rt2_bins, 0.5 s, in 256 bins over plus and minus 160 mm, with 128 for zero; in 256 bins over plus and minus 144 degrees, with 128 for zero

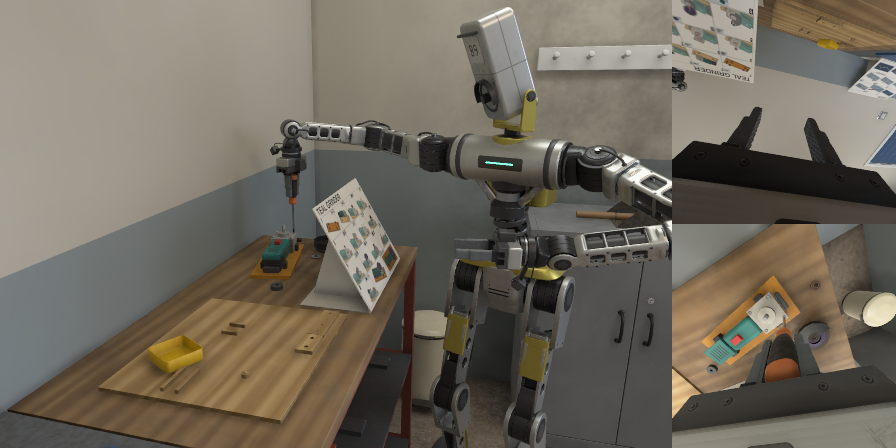R 175 -682 207, 0 -1 -100, -99 -17 0, 29. L 409 47 215, 50 -87 0, 87 50 0, 60. Base. Camera 1433 539 584, -74 -61 -27, -63 77 -1

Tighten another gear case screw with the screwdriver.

0 128 128 128 128 128 113 211 128 128 128 128 128 128 116 128 128 128
